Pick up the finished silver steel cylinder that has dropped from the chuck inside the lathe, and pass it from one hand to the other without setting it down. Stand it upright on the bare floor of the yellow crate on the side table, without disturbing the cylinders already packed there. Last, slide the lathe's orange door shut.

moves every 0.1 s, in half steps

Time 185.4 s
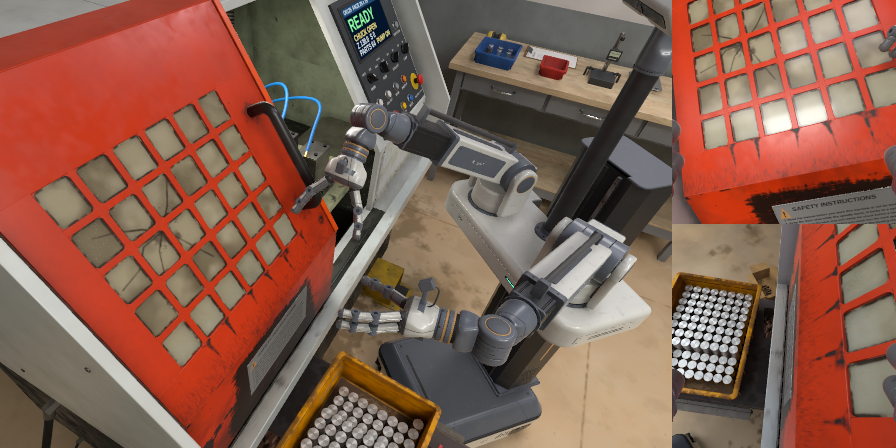C542 R502655427466573441408487538126t500425646i512574647m488574647e545621470 L518655371407507537537535586126t500575645i512426647m488426647e593653365

R502498502t500501500i500499500m500499500 L502498502
R514490496t500509500i500491500m500491500
R534480487t500512500i500488500m500488500
R560468490506496504500t500511500i500489500m500489500 L502496500
R580460502516490508500t500508499i500490499m500490499
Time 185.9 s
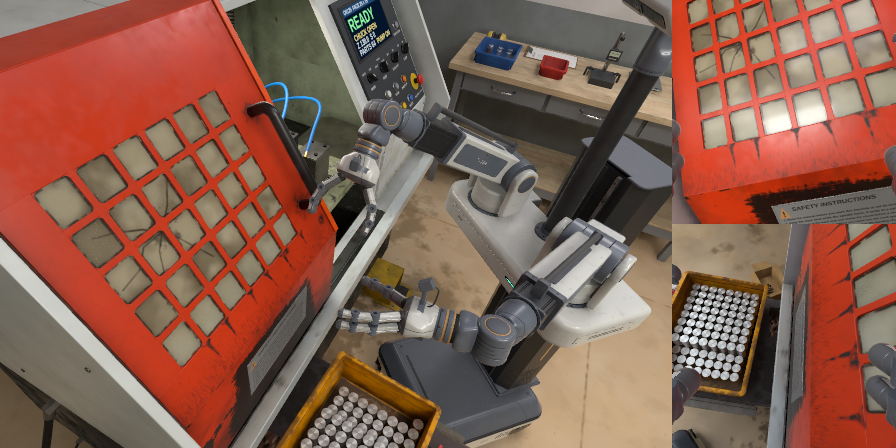C542 R509652425465574442408486537108t500436646i512562647m488562647e551618469 L518655371407507537537535586126t500575645i512426647m488426647e593653365

R585464527524486511500t500507500i500489500m500489500
R576474552528486513500t500506500i500489500m500489500
R560490574530484513500t500506500i500488500m500488500
R545504587534484511500t500507500i500489500m500489500
R527516595536486507500t500508500i500489500m500489500
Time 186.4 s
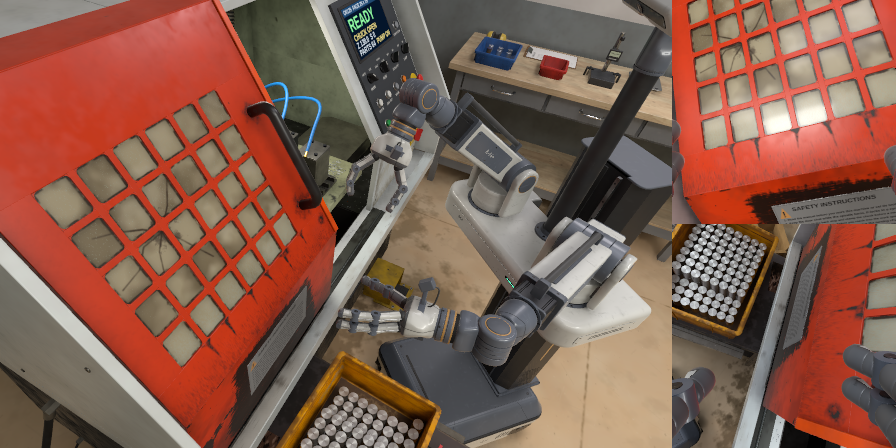C542 R528648442463583459407467516080t500447646i512544647m488544647e568612474 L518655371407507537537535586126t500575645i512426647m488426647e593653365

R513526598536486507500t500508500i500488500m500488500
R499536602536486505500t500509500i500488500m500488500
R487542600536488505500t500509500i500489500m500489500
R475546595534488505500t500509500i500495500m500495500
R469550591534488505500t500510500i500496500m500496500
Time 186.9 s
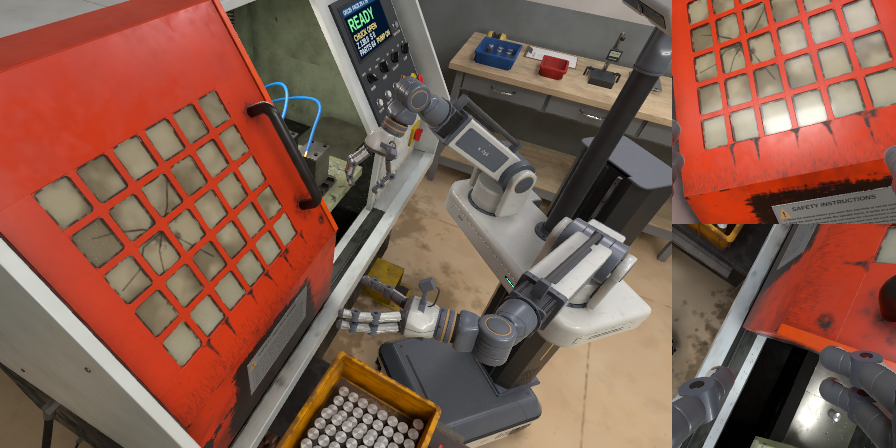C542 R526658466462590479408460496055t500459646i512531647m488531647e569617484 L518655371407507537537535586126t500575645i512426647m488426647e593653365

R461554585534488503500i500499500m500499500
R456556581532488503500t500507499i500492499m500492499
R452558575532488505500t500504500i500499500m500499500
R448560570532488507500t500507499i500495499m500495499
R444564564530486507500t500503500i500503500m500503500
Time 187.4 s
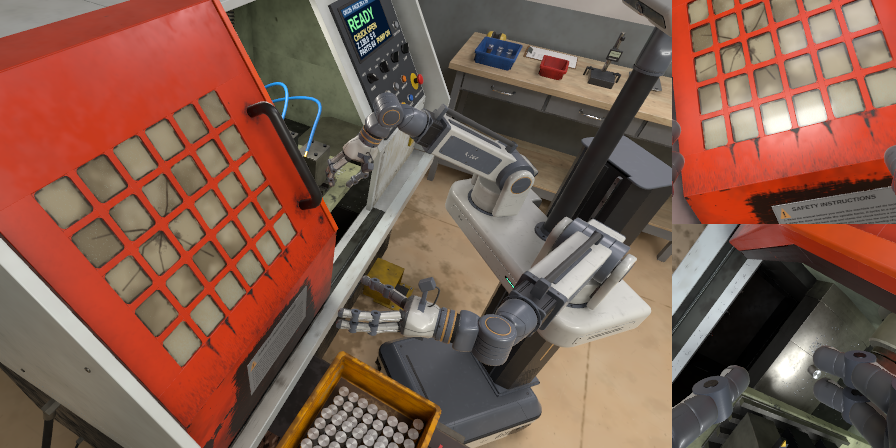C542 R512675489459591503412462472039t500470645i512526646m488526646e560628490 L518655371407507537537535586126t500575645i512426647m488426647e593653365

R442568558530486507500i500502500m500502500
R440572552530484509500
R438572548530484511500
R435574542530484511500
R433574538528484511500
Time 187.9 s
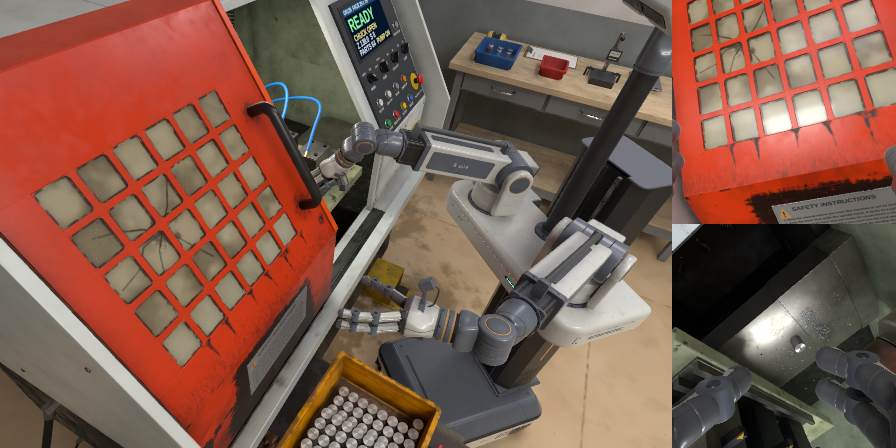C542 R495695503451585521420467449041t500470645i512528647m488528647e550646493 L518655371407507536537535586126t500575645i512426647m488426647e593653365

R433576538528482511500
R435576536530482511500
R433576536530482511500
R433576536528484511500
R433576538528484509500
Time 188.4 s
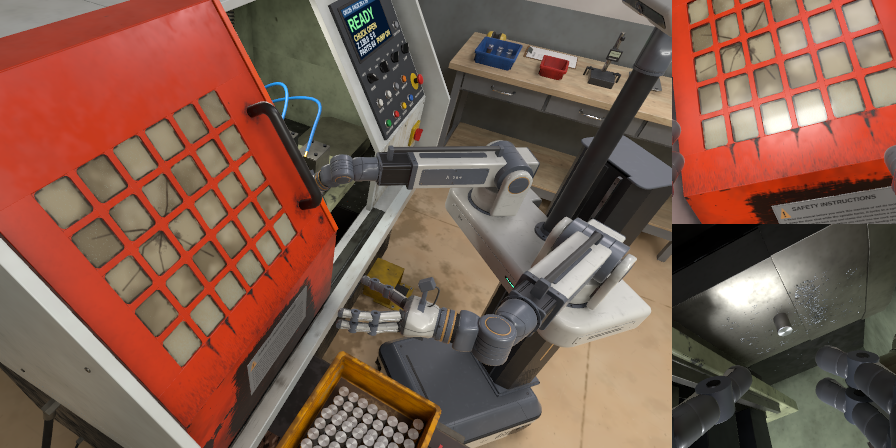C542 R477715513441573533432477430041t500470645i512528647m488528647e539667494 L518655371407507536537535586126t500575645i512426647m488426647e593653365

R433574538528482509500
R431574540528482509500
R431574540528482509500
R433572540526482509500
R435570540526482507500
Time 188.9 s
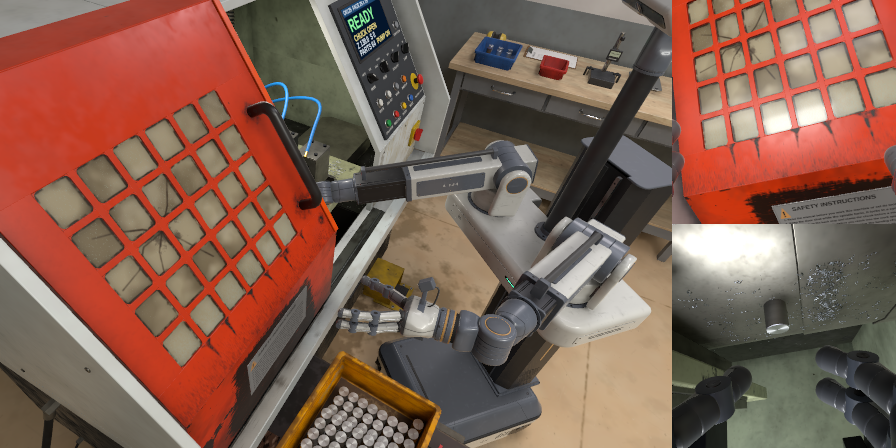C542 R458735524430560540446492416041t500470645i512528647m488528647e526690499 L518655371407507537537535586126t500575645i512426647m488426647e593653365

R445560532522482505500
R459546523514486504500
R478526513508492504500
R492510506
hold
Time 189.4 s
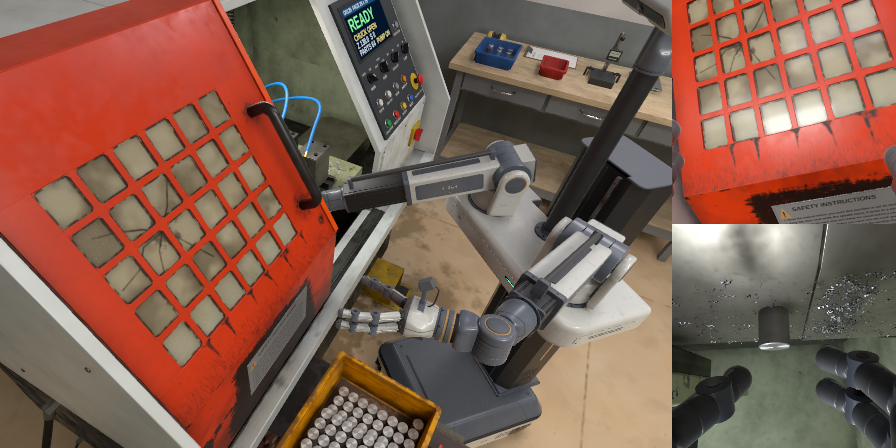C542 R450743528426554539453500412041t500470645i512528647m488528647e520703504 L518655371407507537537535586126t500575645i512426647m488426647e593653365

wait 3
R502494500
hold
hold
R500500502
R498512508
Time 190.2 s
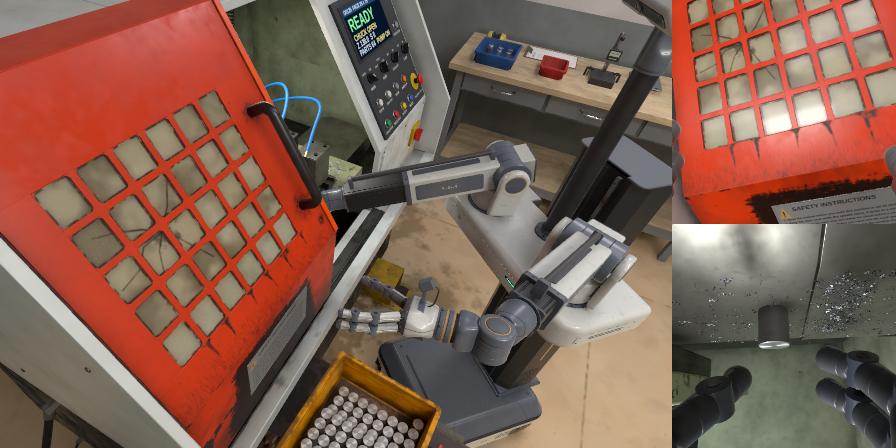C542 R450743528426554539453500412041t500470645i512528647m488528647e520703504 L518655371407507537537535586126t500575645i512426647m488426647e593653365

R494528512
R489538518
R485540520
R479530519
R475518517t500504500i500496500m500496500
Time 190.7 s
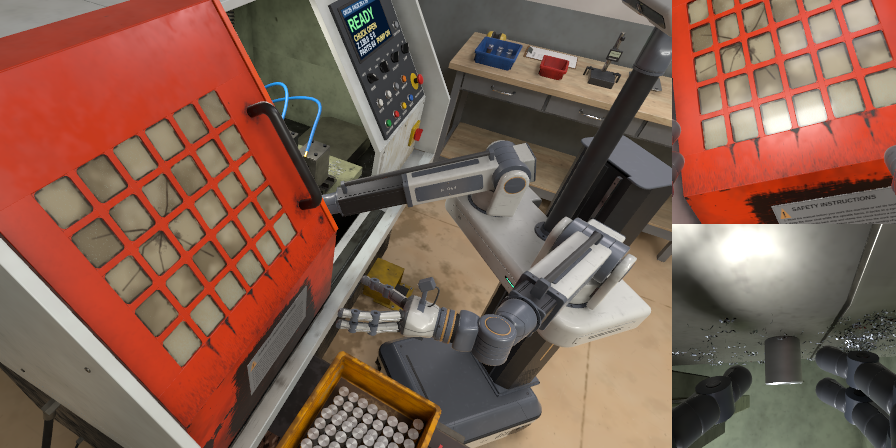C542 R446752533426554539453500412041t500470645i512528647m488528647e516711507 L518655371407507537537535586126t500575645i512426647m488426647e593653365

R473508517t500505500i500495500m500495500
R478504513
R488500508t500505500i500495500m500495500
R496498502t500505500i500495500m500495500
Ri500495500m500495500
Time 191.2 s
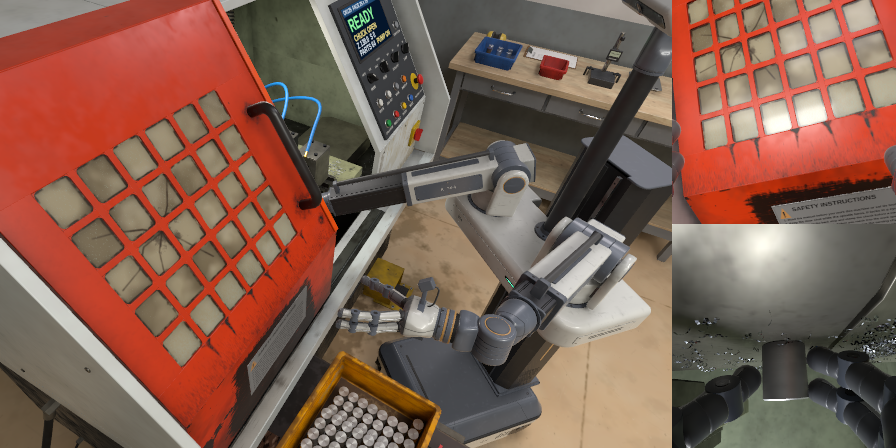C542 R441754536426554539453500412027t500477645i512522646m488522647e511712510 L518655371407507537537535586126t500575645i512426647m488426647e593653365

Rt500505500i500495500m500495500
Rt500501500i500499500m500499500
Rt500509497i500494498m500494498
Rt500516493i500488495m500488495
Rt500522491i500484494m500484494
Rt500520491
Rt500521491i500484494m500484494
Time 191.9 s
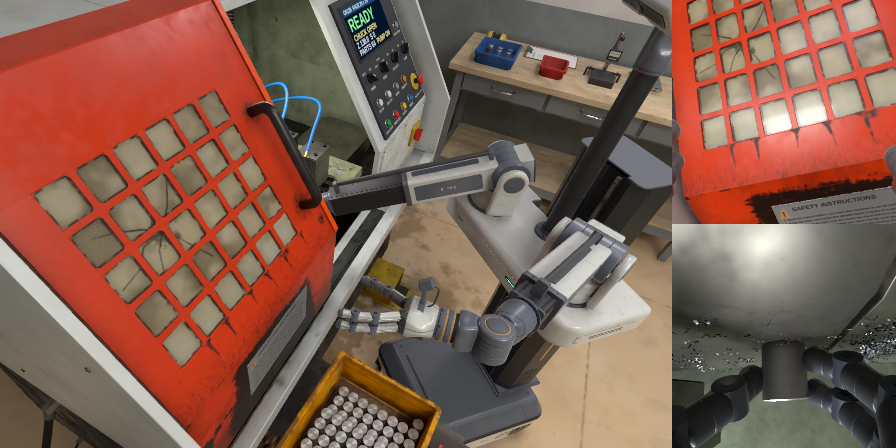C542 R441754536426554539453500412022t500480645i512519646m488519646e511713510 L518655371407507537537535586126t500575645i512426647m488426647e593653365

R504494498 L502498502t500496500i500504500m500504500
R520482491 L502496514500500494500t500488500i500512500m500512500
R537466479500498498500 L503492528500502488500t500488500i500512500m500512500
R551444468502490496500 L505488546499504482500t500490500i500511500m500511500
R557428460506482494500 L504488558499504476500t500493500i500511500m500511500
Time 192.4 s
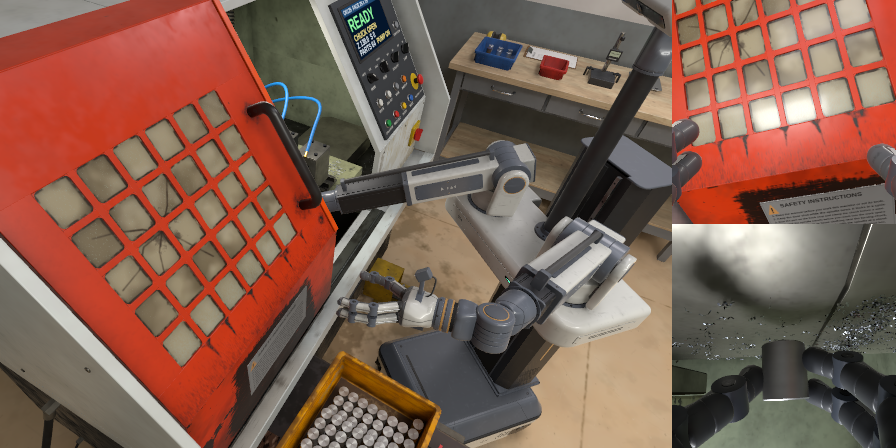C542 R448748531425555537456501410021t500480645i512519646m488519646e517706507 L518654377409515538541532586107t500563646i512439647m488439647e593649369

R557418456510474490500 L502486566499502474500t500494500i500511500m500511500
R553416454510470488500 L502486570499502472500t500494500i500511500m500511500
R549416453510466488500 L504486572499504470500t500494500i500511500m500511500
R549416453512464490500 L504486570499504470500t500493500i500511500m500511500
R549418455512464490500 L502486570499502472500t500492500i500511500m500511500
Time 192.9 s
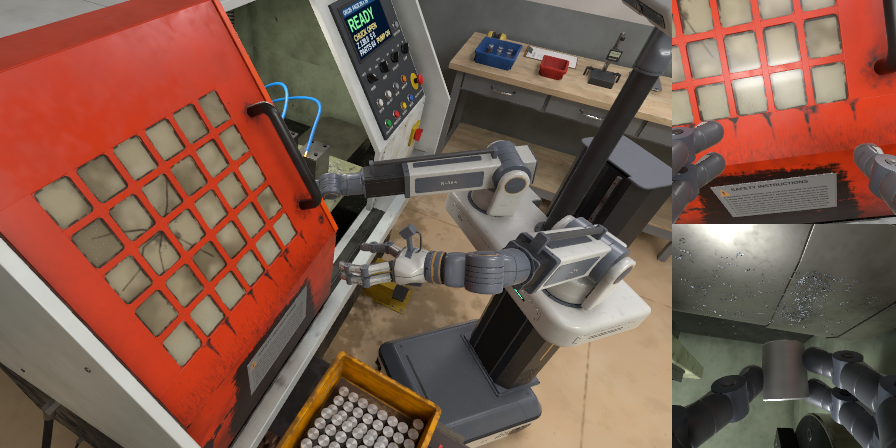C542 R462727519423559522483513402021t500480645i512519646m488519646e534686505 L518652395417538540550521584081t500553646i512455647m488455647e589636383

R547418455510466490500 L502486572499502472500t500491500i500512500m500512500
R545420459510464490500 L502484574499502470500t500491500i500512500m500512500
R545422461508464490500 L502484572499502470500t500491500i500512500m500512500
R545426463508464492500 L502486572499502472500t500492500i500505500m500505500
R543428463508462492500 L502486572497500472500t500489500i500505500m500505500
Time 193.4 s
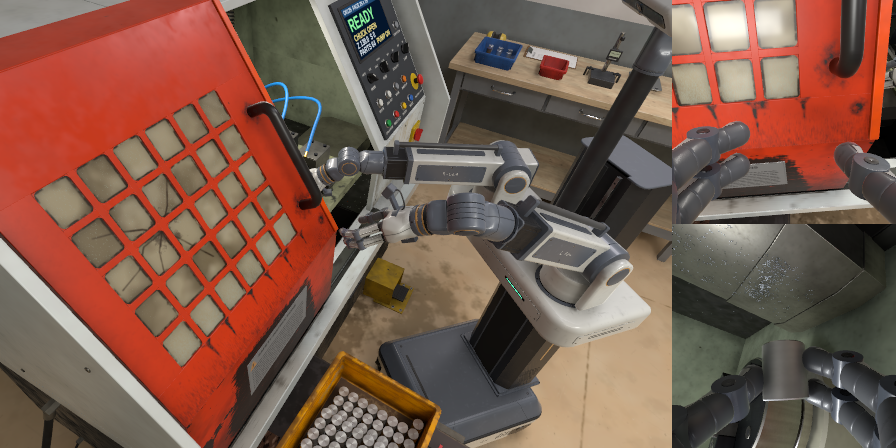C542 R473709508424565505512522403021t500480645i512519646m488519646e546667505 L518649413429558540554509584055t500542646i512470647m488470647e582624397

R543430465506462492500 L500486572497500472500t500488500
R543430467504462492500 L500484574499500470500t500497499i500505499m500505499
R543432469506462494500 L502484574499500470500t500488496i500511497m500511497
R543434473506462494500 L502484572497500472500t500497500i500499500m500499500
R545434473504462494500 L502486572497500472500i500497501m500497501
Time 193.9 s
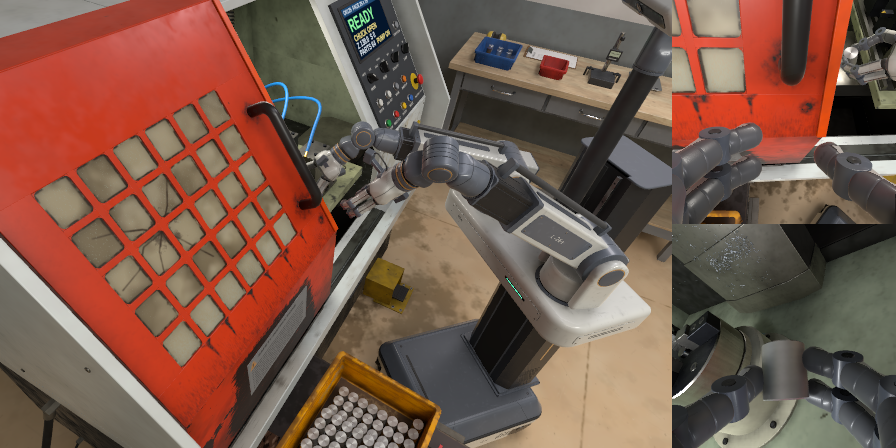C542 R486690498431570482549526417021t500480645i512519646m488519646e553652507 L518646434448577538554495584031t500527644i512479645m488479645e571612413

R547434471504462494500 L502486574499500470500
R549436471504462496500 L502484574499500470500
R549438469502462496500 L502484574497498472500i500499500m500499500
R551438468502462496500 L502484576497498472500
R551440466502462498500 L502486574497500472500
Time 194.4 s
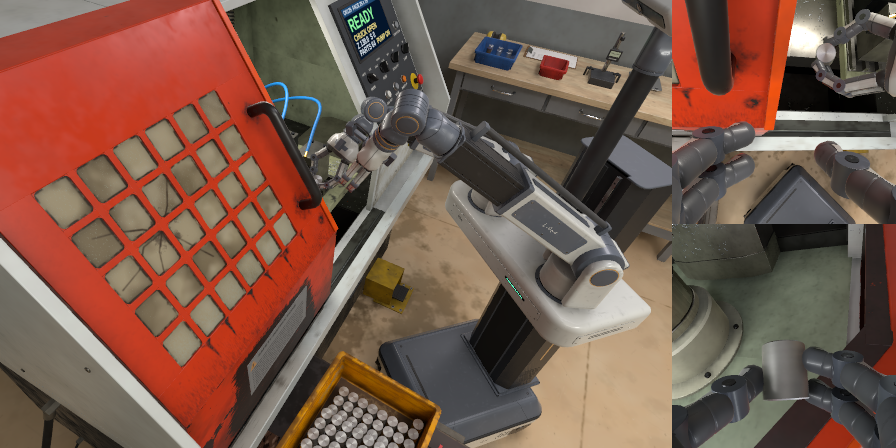C542 R499674489444574463575527440021t500480645i512519646m488519646e557638510 L518643454471589535550483585038t500528646i512473647m488473647e558601431

R553442464502460500500 L500486568497500474500
R553442462502460500500 L502488562497498476500
R553442460500462498500 L503490548499498482500
R549446459500464498500 L503492532498500488500
R539456467500472500500 L504494516500500494500
